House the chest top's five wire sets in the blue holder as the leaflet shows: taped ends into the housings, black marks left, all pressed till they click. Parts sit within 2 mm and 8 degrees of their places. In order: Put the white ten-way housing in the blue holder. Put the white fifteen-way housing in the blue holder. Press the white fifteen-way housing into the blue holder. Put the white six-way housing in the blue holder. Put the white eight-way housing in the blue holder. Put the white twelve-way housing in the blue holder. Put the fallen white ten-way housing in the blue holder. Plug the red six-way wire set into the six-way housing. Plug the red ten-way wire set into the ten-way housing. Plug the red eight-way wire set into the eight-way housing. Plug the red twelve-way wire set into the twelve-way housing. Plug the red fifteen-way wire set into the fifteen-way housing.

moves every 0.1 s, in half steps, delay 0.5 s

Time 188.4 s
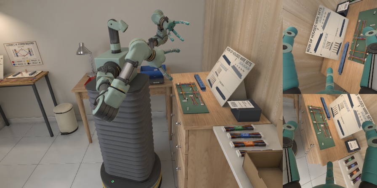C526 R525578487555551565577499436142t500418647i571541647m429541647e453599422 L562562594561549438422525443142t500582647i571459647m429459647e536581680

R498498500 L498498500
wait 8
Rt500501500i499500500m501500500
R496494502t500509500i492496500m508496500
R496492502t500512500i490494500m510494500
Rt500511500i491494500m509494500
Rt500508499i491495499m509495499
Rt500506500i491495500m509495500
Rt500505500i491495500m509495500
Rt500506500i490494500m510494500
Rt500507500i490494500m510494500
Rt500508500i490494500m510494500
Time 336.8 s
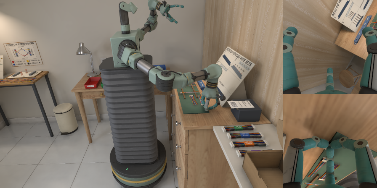C526 R585657498493600501400493505006t500488633i508506633m492505633e521598480 L566540662575549456439525425142t500582647i571459647m429459647e519559738

Rt500500501i500500501m500500501
Rt500498500i502501500m498501500
Rt500497500i503502500m497502500
Rt500495500i504502500m496502500
Rt500492500i508504500m491505501
Rt500495499i507503500m490505501
hold
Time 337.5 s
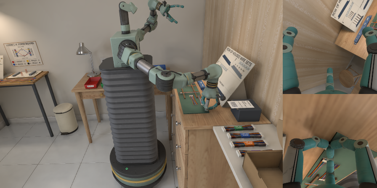C526 R585657498494600501400493505005t500488633i508506633m492506633e521598480 L566540662575549456439525425142t500582647i571459647m429459647e519559738

Rm497501500
Ri501500500m500499500
hold
hold
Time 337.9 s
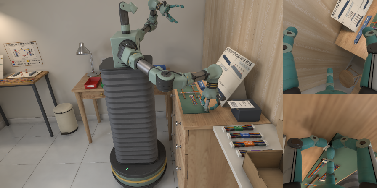C526 R585658498493600501400493506015t500483634i512508633m489508632e521598480 L566540662575549456439525425142t500582647i571459647m429459647e519559738

R498484500
R498472502500496500500
R499468504502476500500
R499474506504450500500
R501482508506426499500
R501486510508414499500
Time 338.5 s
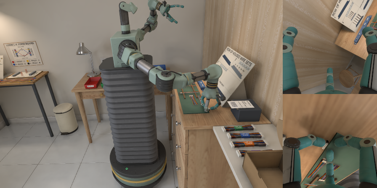C526 R585658498493600501400493505025t500480632i517510633m482510633e521598480 L566540662575549456439525425142t500582647i571459647m429459647e519559738

R501490510510408499500
R501492510510406499500
R503492510512404499500
R503492512510404499500
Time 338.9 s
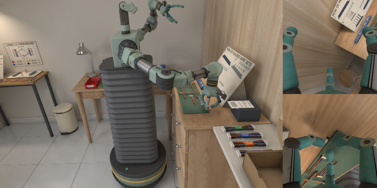C526 R586654499493600501400493496024t500480632i517510633m482510633e521596480 L566540662575549456439525425142t500582647i571459647m429459647e519559738

R503492512510404497500
R503492512510404497500
R503490512512404497500
R501490510512410497500e513494508
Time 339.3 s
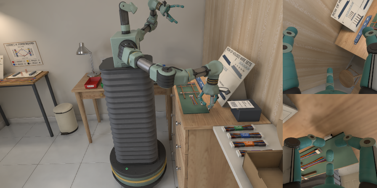C526 R586653500493600502414495450024t500480632i517510633m482510633e522592479 L566540662575549456439525425142t500582647i571459647m429459647e519559738

R501492508508434497500
hold
hold
R498498500500496500500
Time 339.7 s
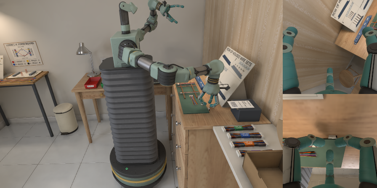C526 R587652502493600504450500413024t500480632i517510633m482510633e523589480 L566540662575549456439525425142t500582647i571459647m429459647e519559738

hold
hold
hold
R498504500t500505500i496497500m505497500
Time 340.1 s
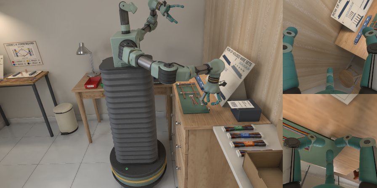C526 R588651503492600506489505401024t500480632i517510633m482510633e524588480 L566540662575549456439525425142t500582647i571459647m429459647e518559738

R498510500
R498516500t500505500i496497500
R498518500t500500499i498499499m502499499
R498518500t500502498i496498497m505498497
R498520500t500500499i499500499m502499499
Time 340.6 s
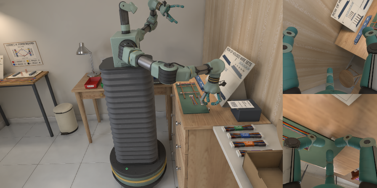C526 R588651503492600505491505401024t500480632i517510633m482510633e524588481 L566540662575549456439525425142t500582647i571459647m429459647e518559738

R496518500t500502499i497498498m504498498
R496518500t500502500i497498499
hold
R498506500t500499501i501501501m499500501
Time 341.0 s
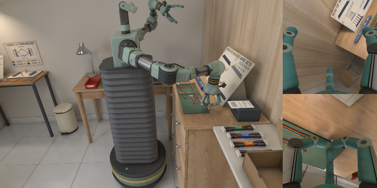C526 R588654503492600505490505401014t500485632i513507632m487507633e525589481 L566540662575549456439525425142t500582647i571459647m429459647e518559738

Rt500499501i503502502m497502502
Rt500499501
Rt500500501i502501502
hold
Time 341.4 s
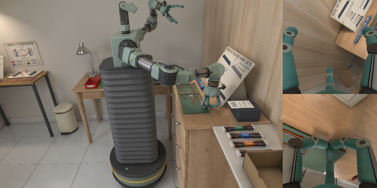C526 R588657503492600505490505401007t500487631i510505630m491505630e525591481 L566540662575549456439525425142t500582647i571459647m429459647e518559738

hold
R498498498
hold
hold
hold
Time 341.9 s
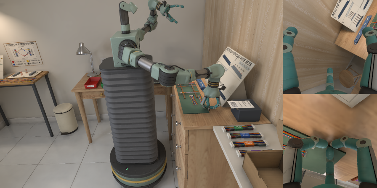C526 R588658503492600505490505401012t500486632i512507633m488507632e525592481 L566540662575549456439525425142t500582647i571459647m429459647e518559738

Rt500504500i496498500m503498500
Rt500505500i495497500m504497500
Rt500505500
Rt500505500i495497499m504497500
Rt500505500i499500499m500501500
Rt500501499i496498497m503499498
Rt500502497i494497495m506498495
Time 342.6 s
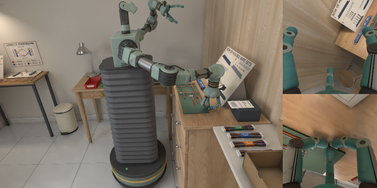C526 R588658503492600505490505401009t500488633i511506633m489506632e525592481 L566540662575549456439525425142t500582647i571459647m429459647e518559738

R502496500t500500498i496498497m504498497
R506494499t500500499
R514492500
R520494500
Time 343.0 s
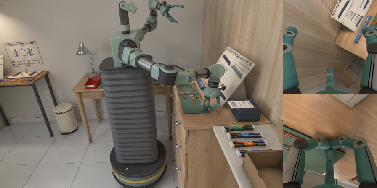C526 R588658503492600505490505401002t500494633i509505634m491505633e525592481 L566540662575549456439525425142t500582647i571459647m429459647e518559738

R522498499
R520500500
hold
hold
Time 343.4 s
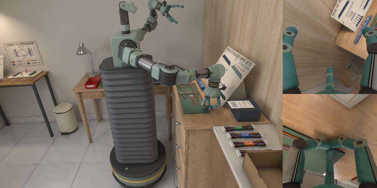C526 R589658503492600505490505401002t500493632i509503633m491505633e525592482 L566540662575549456439525425142t500582647i571459647m429459647e518559738

R500498500
hold
hold
hold
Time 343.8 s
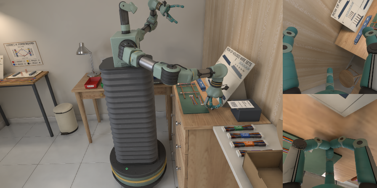C526 R592658503492599505490505401002t500492632i509503633m491505633e528591484 L566540662575549456439525425142t500582647i571459647m429459647e518559738

Rt500500499i497500498m503499498
Rt500496500i500502499m499501499
Rt500492501i504504500m496503500
Rt500492501i506505500m495504500
Rm495503501
hold
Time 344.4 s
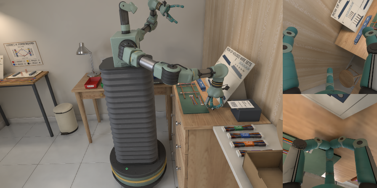C526 R593658503492600505490505401002t500492632i509503633m491505633e529591485 L566540662575549456439525425142t500582647i571459647m429459647e518559738

hold
hold
R498490500
R498478500
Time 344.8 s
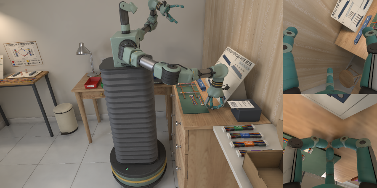C526 R593658503492600505490505401014t500485632i512507632m487507632e529591485 L566540662575549456439525425142t500582647i571459647m429459647e518559738

R498470498500514500500
R496472499496540499500
R496480497494566499500
R495486495492584499500
R493490493492592499500
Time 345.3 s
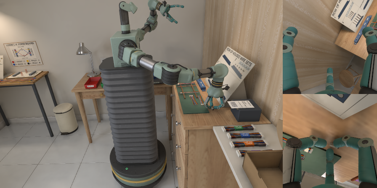C526 R593657503492600505490505401018t500484632i515508633m485508633e529591485 L566540662575549456439525425142t500582647i571459647m429459647e518559738

R493492493492596499500
R493494495492598499500
R495494495492598499500
R495494495492598499500
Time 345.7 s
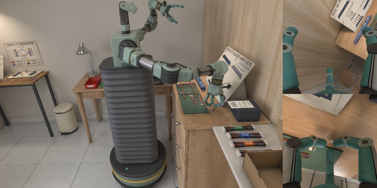C526 R593654502493600505470503405018t500484632i515508633m485508633e528590484 L566540662575549456439525425142t500582647i571459647m429459647e518559738

R495492495494598497500e494522501
R495492495494598497500
R493494495495598495500
R493494495496582497500
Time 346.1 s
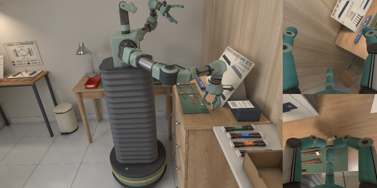C526 R592653501496600503426499432018t500484632i515508633m485508633e526591482 L566540662575549456439525425142t500582647i571459647m429459647e518559738

R496496497498554496500
hold
hold
R498498500500502500500
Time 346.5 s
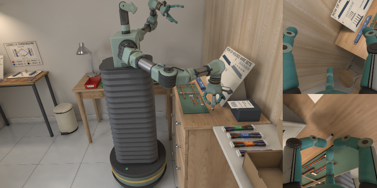C526 R592652500498600501402499479018t500484632i515508633m485508633e524594482 L566540662575549456439525425142t500582647i571459647m429459647e518559738

hold
R496498500500498500500
R496510500500482500500
R496520500500468500500
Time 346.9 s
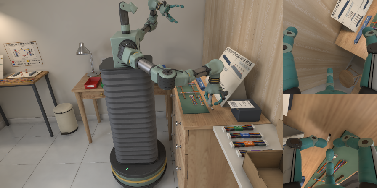C526 R592652500500600500400500509018t500484632i515508633m485508633e523596481 L566540662575549456439525425142t500582647i571459647m429459647e519559738

R496528500500468500500
R498524502500478500500
R498520500
R498518500
hold
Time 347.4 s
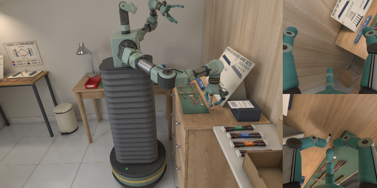C526 R592653500500600500400500506018t500484632i515508633m485508633e523596481 L566540662575549456439525425142t500582647i571459647m429459647e519559738

hold
hold
hold
R498498500
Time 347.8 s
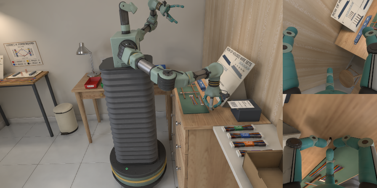C526 R592657500500600500400500494018t500484632i515508633m485508633e523597482 L566540662575549456439525425142t500582647i571459647m429459647e519559738

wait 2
Rt500505500i496498500m505497500
hold
Rt500505500i496497500
Rt500504501i495497500m505497500
Rt500504501m505497500
Rt500499500i495497500m501500500
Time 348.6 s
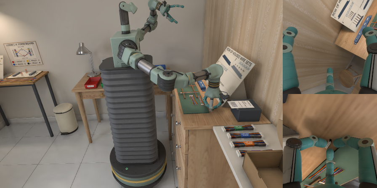C526 R592658500500600500400500494018t500484632i515508633m485508633e523598482 L566540662575549456439525425142t500582647i571459647m429459647e519559738

R498500500i495496499
Rt500501499i497497499m502498498
Rt500505498i498498497m505497497
Rt500506498i497497496m506496496
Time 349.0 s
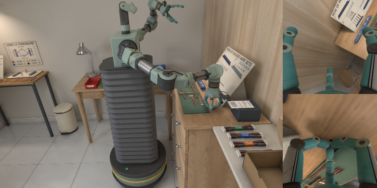C526 R592658500500600500400500494008t500489633i511506633m490506633e523598482 L566540662575549456439525425142t500582647i571459647m429459647e519559738

R496494500
R496486500i496496496
R496474500m504495496
R498460500
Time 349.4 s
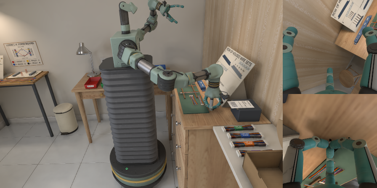C526 R592658500500600500400500494004t500488633i507505634m492505633e523598482 L566540662575549456439525425142t500582647i571459647m429459647e519559738

R500452512500488500500
R501450536500468500500
R502460566500444500500
R505474592500422498500
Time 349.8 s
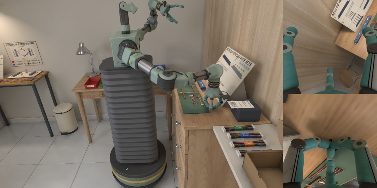C526 R592658500500600500400500494003t500490633i507506633m493506633e523598482 L566540662575549456439525425142t500582647i571459647m429459647e519559738

R507486608500408498500
R508492616500400498500e545498541
R507494618500398498500
R507496618500398498500
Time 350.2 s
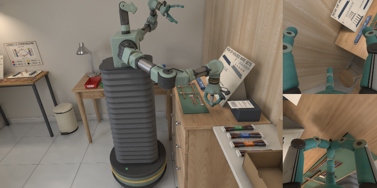C526 R592652501500600500401500489003t500490633i507506633m493506633e524595481 L566540662575549456439525425142t500582647i571459647m429459647e519559738

R507496618498398498500
R507496618498396498500
R507496618498396498500
R507496618498396498500
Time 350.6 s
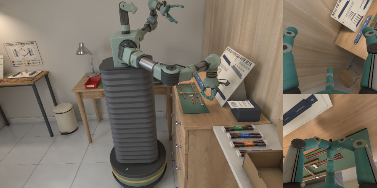C526 R593649516501600500416501446003t500490633i507506633m493506633e529592485 L566540662575549456439525425142t500582647i571459647m429459647e519559738

R507496618498398498500t500505497i497495496m503494496
R506494616498398498500e554488578
R506496616498398498500e550490580
R506496616498398498500i496496496m505495496e549486585
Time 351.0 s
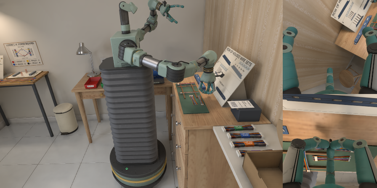C526 R594649535502600500457500410003t500490633i507506633m493506633e537591493 L566540662575549456439525425142t500582647i571459647m429459647e519559738

R506496616498398498500e548486591
R506496616496396499500
R506496616496396497500
R506496616496396497500
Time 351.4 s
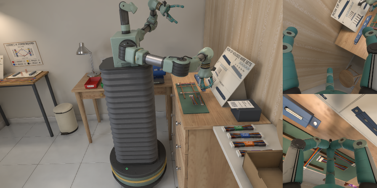C526 R596648554503600499512499401003t500490633i507506633m493506633e545588503 L566540662575549456439525425142t500582647i571459647m429459647e518559738

R508494614496400497500
R506494610496402499500
R510502594496418499500
R510518565498440498500
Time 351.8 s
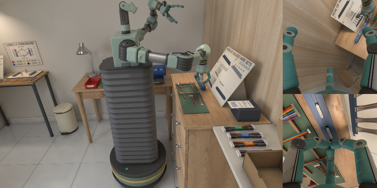C526 R597648572504600500563497423003t500490633i507506633m493506633e552586516 L566540662575549456439525425142t500582647i571459647m429459647e518559738

R511522537498466498500
R508518513500484498500
hold
hold
